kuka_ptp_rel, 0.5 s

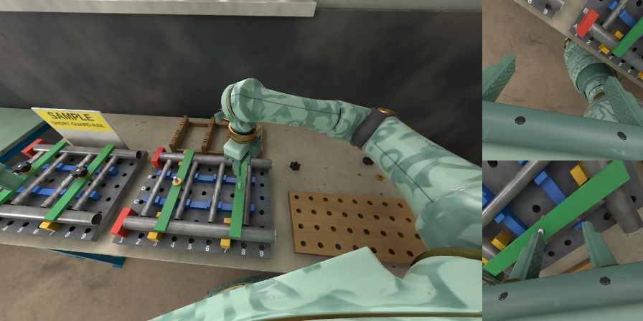R joints 79 30 -73 112 123 -128 80, 424 -101 141, 1 1 -100, 70 -72 0, 48. L joints 169 66 -141 123 -97 114 -172, 348 332 326, 0 -1 -100, 0 -100 1, 110. Torso joints 335. Base. Head -15 51. Camera 141 -20 524, 61 -16 -77, -26 -97 0

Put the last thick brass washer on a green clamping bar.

R: PTP_REL {A1 -11.20, A2 23.97, A3 9.51, A4 9.81, A5 -3.77, A6 4.12, A7 -14.93}
L: PTP_REL {A1 -0.23, A2 0.08, A3 -0.07, A4 0.08, A5 -0.08, A6 -0.24, A7 0.13}
SET_torso({t1 1.4})
